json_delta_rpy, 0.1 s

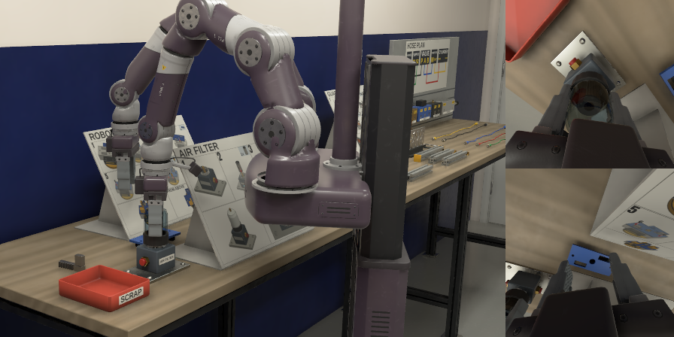R 470 -174 156, -1 -1 -100, 4 -100 1, 54. L 352 27 105, 0 0 -100, 16 -99 0, 52. Base. Camera 11 1606 595, 8 -97 -21, -100 -9 3

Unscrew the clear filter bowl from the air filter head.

{"left": {"position": {"x": -0.5, "y": 0.1, "z": 0.3}, "rotation": {"roll": 0.0, "pitch": -0.1, "yaw": 10.2}, "grip": 0.49}}
